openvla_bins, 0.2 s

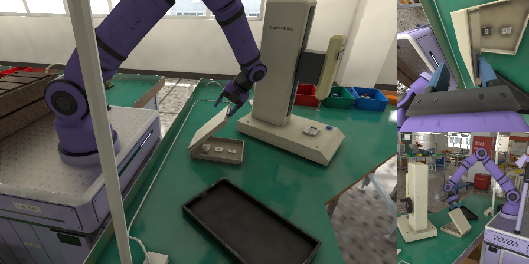R 106 -98 930, -49 68 55, 84 54 8, 61. Camera 614, 0 -86 -51

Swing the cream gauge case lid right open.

101 110 125 125 134 118 164
